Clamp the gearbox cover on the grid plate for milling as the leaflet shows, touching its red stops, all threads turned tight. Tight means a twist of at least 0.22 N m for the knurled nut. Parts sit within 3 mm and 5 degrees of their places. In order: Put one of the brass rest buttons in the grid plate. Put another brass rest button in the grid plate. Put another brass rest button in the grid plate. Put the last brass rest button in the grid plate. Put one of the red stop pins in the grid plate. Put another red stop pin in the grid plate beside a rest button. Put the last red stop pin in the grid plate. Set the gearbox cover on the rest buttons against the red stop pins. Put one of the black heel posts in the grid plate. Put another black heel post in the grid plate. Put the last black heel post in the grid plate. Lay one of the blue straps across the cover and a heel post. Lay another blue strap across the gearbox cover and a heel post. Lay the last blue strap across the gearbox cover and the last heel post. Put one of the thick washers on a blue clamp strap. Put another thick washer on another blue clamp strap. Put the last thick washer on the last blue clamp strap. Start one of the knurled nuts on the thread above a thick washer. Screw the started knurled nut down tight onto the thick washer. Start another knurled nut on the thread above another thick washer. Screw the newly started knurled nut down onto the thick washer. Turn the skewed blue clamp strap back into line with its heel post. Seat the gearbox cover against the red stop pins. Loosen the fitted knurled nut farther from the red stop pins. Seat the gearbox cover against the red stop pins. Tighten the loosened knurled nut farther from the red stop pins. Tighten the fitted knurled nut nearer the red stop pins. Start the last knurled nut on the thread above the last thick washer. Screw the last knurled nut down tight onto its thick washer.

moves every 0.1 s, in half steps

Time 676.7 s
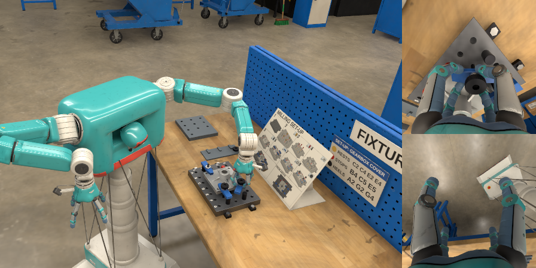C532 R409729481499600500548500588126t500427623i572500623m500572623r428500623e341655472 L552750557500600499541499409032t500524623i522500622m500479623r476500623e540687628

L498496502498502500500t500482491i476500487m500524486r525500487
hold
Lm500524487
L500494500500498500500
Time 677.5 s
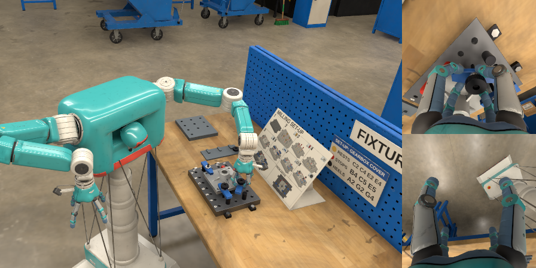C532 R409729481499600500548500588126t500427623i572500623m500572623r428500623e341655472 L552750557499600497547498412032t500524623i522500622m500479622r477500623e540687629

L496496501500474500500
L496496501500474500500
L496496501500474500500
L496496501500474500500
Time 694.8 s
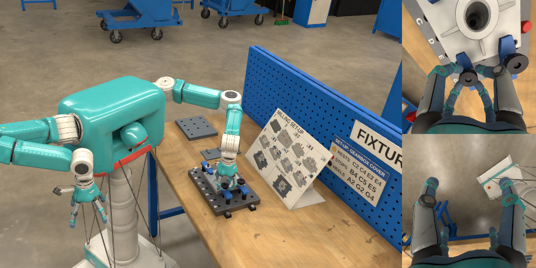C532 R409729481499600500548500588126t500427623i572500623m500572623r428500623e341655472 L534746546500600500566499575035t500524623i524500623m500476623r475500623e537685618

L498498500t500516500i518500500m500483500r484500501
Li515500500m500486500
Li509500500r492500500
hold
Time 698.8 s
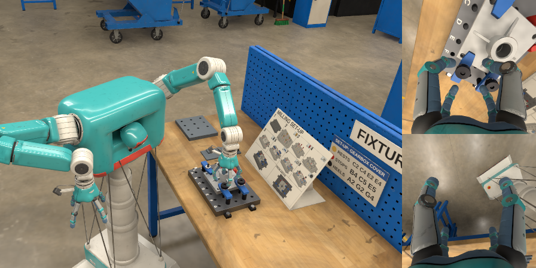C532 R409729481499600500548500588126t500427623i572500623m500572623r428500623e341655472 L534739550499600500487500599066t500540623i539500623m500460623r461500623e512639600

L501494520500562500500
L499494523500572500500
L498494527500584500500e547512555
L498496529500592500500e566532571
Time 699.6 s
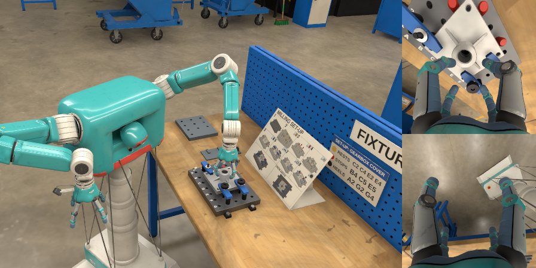C532 R409729481499600500548500588126t500427623i572500623m500572623r428500623e341655472 L534738561500600500591500542066t500540623i539500623m500460623r461500623e527644621

L500502529500588500500
L500502525500580500500
L499500521500568500500
L498500519500554500500
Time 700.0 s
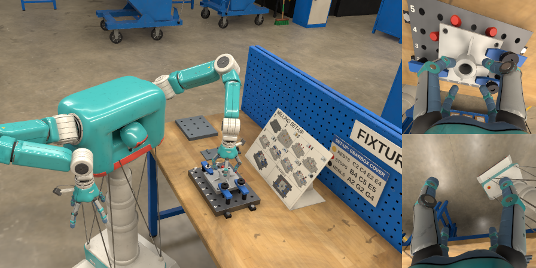C532 R409729481499600500548500588126t500427623i572500623m500572623r428500623e341655472 L534739567500600500599500484066t500540623i539500623m500460623r461500623e531647627

L499500513500536500500
L500500508500522500500
L499498504500512500500
hold
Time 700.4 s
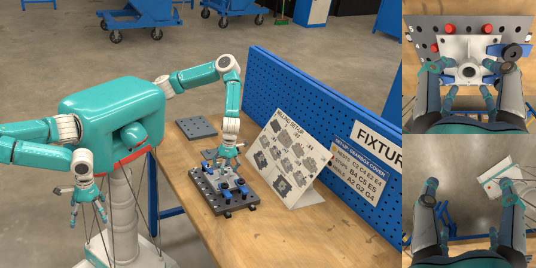C532 R409729481499600500548500588126t500427623i572500623m500572623r428500623e341655472 L534740568499600500594500465066t500540623i539500623m500460623r461500623e532648630

hold
hold
Le505508503
Le516528515
Le524546523
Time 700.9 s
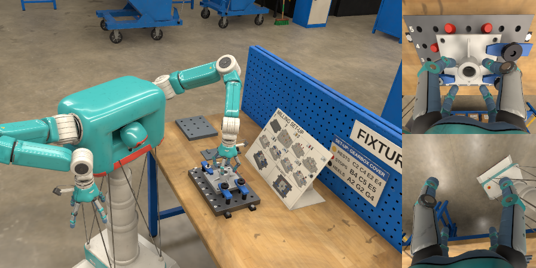C532 R409729481499600500548500588126t500427623i572500623m500572623r428500623e341655472 L534739568500600500594500465066t500540623i539500623m500460623r461500623e533650631

Le524552523
L498498500e521552522
Le519552518
Le516552517
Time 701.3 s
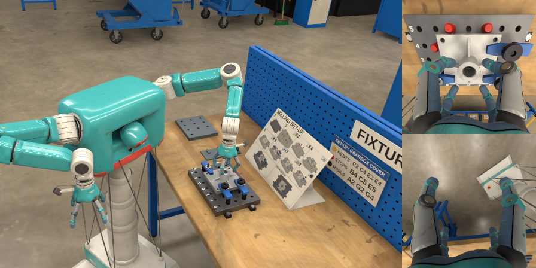C532 R409729481499600500548500588126t500427623i572500623m500572623r428500623e341655472 L534739568500600500594500465066t500540623i539500623m500460623r461500623e538661636

Le514552517
Le513558511
Le511558512
Le508556508
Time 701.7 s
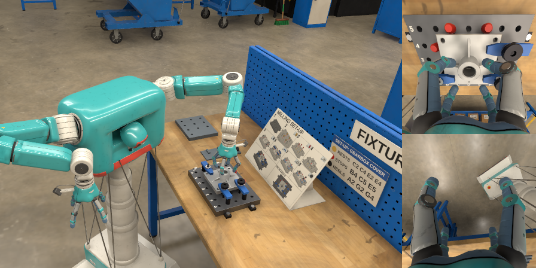C532 R409729481499600500548500588126t500427623i572500623m500572623r428500623e341655472 L534739568500600500594500465066t500540623i539500623m500460623r461500623e541673639

Le507558505
Le504564507
Le501554504
Re500500500
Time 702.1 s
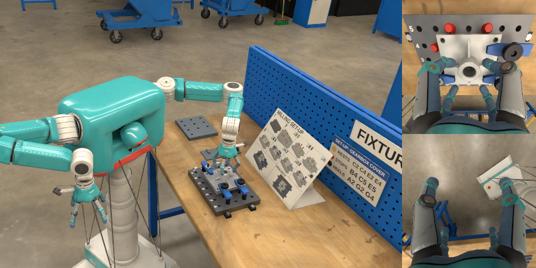C532 R409729481499600500548500588126t500427623i572500623m500572623r428500623e341654472 L535739569500600500594500465066t500540623i539500623m500460623r461500623e541686640

hold
hold
hold
hold
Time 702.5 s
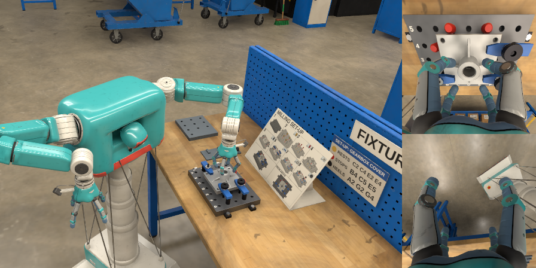C532 R409729481499600500548500588126t500427623i572500623m500572623r428500623e341655472 L534739568500600500594500465066t500540623i539500623m500460623r461500623e541687640

L498504500t500499500i499500500m500502500r502500500
L500510500t500493498i490500498m500510498r510500498
L500520500t500496500i497500500m500503500r503500500
L498524500t500494499i492500499m500508499r508500499
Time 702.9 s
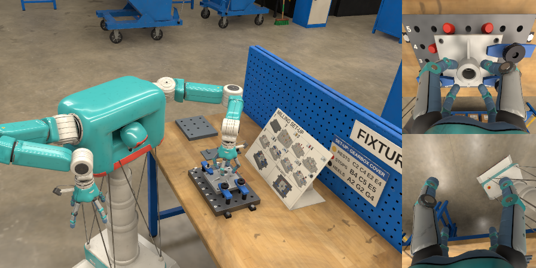C532 R409729481499600500548500588126t500427623i572500623m500572623r428500623e341655472 L535741568500600500594500465058t500536623i535500622m500465622r465500622e541688640

L498524500t500488497i483500496m500517496r517500496
L498518500t500501501i501500501m500499501r499500501
L498512502
L500512502t500507502i507500502m500493502r492500502
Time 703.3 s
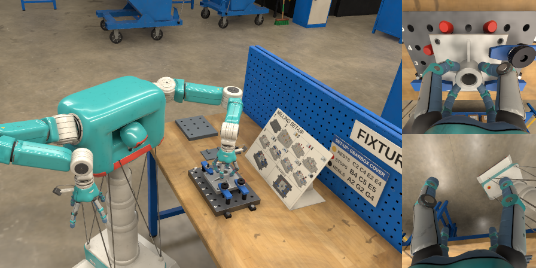C532 R409729481499600500548500588126t500427623i572500623m500572623r428500623e341655472 L534746568500600500594500465051t500533623i532500623m500468623r469500623e541690640

hold
Lt500501500i502500500m500498500r498500500
hold
hold
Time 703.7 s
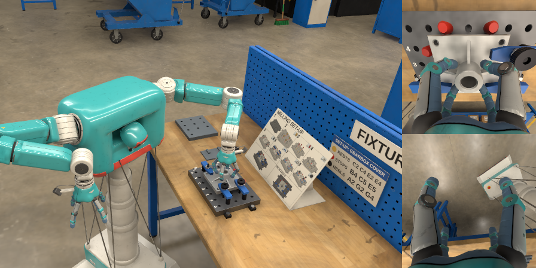C532 R409729481499600500548500588126t500427623i572500623m500572623r428500623e341655472 L534747568500600500594500465058t500536623i536500623m500464623r464500623e541691640

Lt500495500i495500500m500505500r505500500
Lt500494500
Li495500500m500505500r505500500
Lt500494500i495500500m500505500r505500500
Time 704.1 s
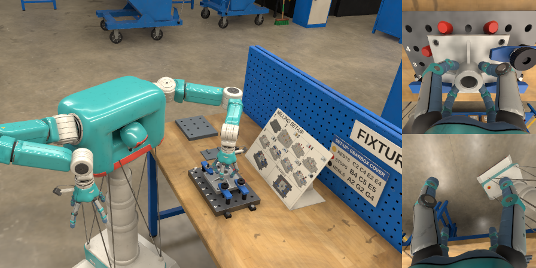C532 R409729481499600500548500588126t500427623i572500623m500572623r428500623e341655472 L535747568500600500594500465049t500531623i532500623m500468623r468500623e541691640

Lt500494500i495500500m500505500r505500500
Lt500494500i495500500m500506500r505500500
Lt500498499i498500499m500503499r502500499
Lt500491497i488500496m500513496r512500496
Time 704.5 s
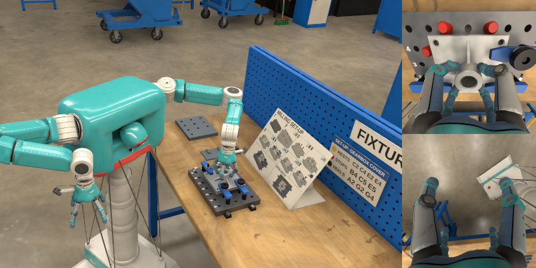C532 R409729481499600500548500588126t500427623i572500623m500572623r428500623e341655472 L535747568500600500594500465045t500528624i529500624m500470624r470500624e541691640

Lt500484493i479500491m500523490r522500491
Lt500480490i473500487m500528486r527500487
Lt500481491m500528487
Li475500489
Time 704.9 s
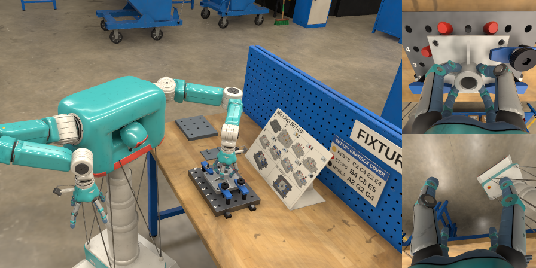C532 R409729481499600500548500588126t500427623i572500623m500572623r428500623e341655472 L535747568500600500594500465042t500526623i527500622m500471623r472500623e541691640

Li476500489m500527487
hold
hold
hold
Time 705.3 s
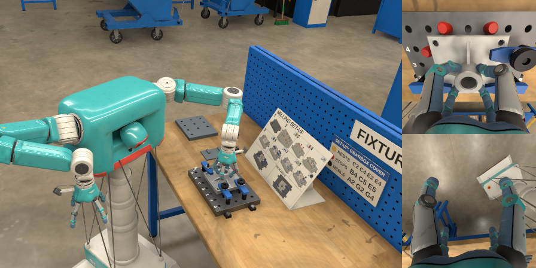C532 R409729481499600500548500588126t500427623i572500623m500572623r428500623e341655472 L535747568500600500594500465042t500526623i527500622m500471623r472500623e541691640

L497496503
hold
L495496505
hold
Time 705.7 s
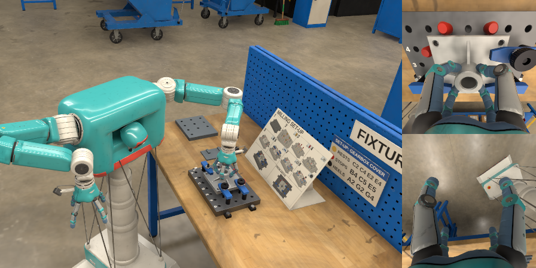C532 R409729481499600500548500588126t500427623i572500623m500572623r428500623e341655472 L535747568500600500594500465042t500526623i527500622m500471623r472500623e541691640

hold
hold
hold
hold
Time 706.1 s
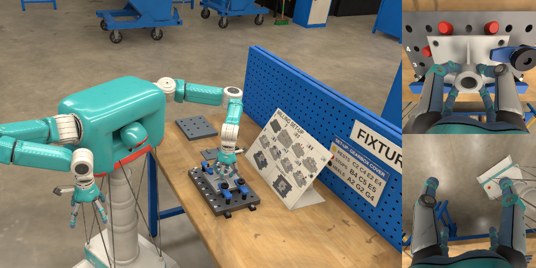C532 R409729481499600500548500588126t500427623i572500623m500572623r428500623e341655472 L535747569500600500594500465042t500526623i527500622m500471623r472500623e541691640

hold
Lt500491497i487499496m500515495r514499495
Lt500501500i499500500m500501500r501500500
Lt500502500i501500500m500499500r499500500
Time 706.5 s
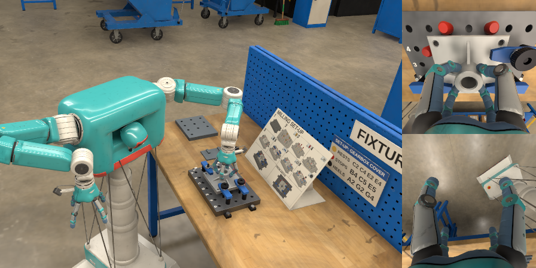C532 R409729481499600500548500588126t500427623i572500623m500572623r428500623e341655472 L534747569500600500594500465043t500527623i527500623m500470623r471500623e541691640

L498496502t500502500i503500500m500497500r498500500
Lt500503500i503500500m500496500r497500500
Lt500506500i506500500m500494500r494500500
Lt500506500m500496500
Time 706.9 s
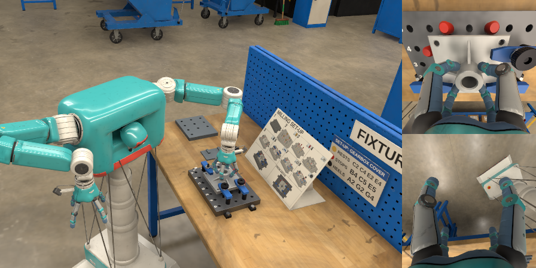C532 R409729481499600500548500588126t500427623i572500623m500572623r428500623e341655472 L534747569500600500594500465051t500531623i531500623m500467623r467500623e541691640

Li505500500r497500500
hold
hold
hold
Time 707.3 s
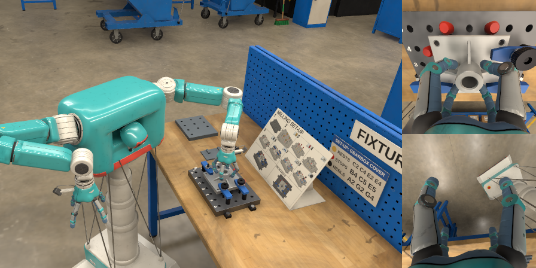C532 R409729481499600500548500588126t500427623i572500623m500572623r428500623e341655472 L534747569500600500594500465058t500535623i535500623m500464623r464500623e541691640

hold
hold
L500496500
L500488500500496500500
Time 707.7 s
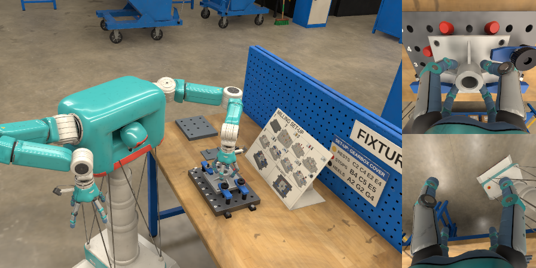C532 R409729481499600500548500588126t500427623i572500623m500572623r428500623e341655472 L534747569500600500594500465058t500535623i536500623m500464623r464500623e541691640

L498472500500494500500
L497462495500482500500
L498462484500466500500
L498468464500450500500
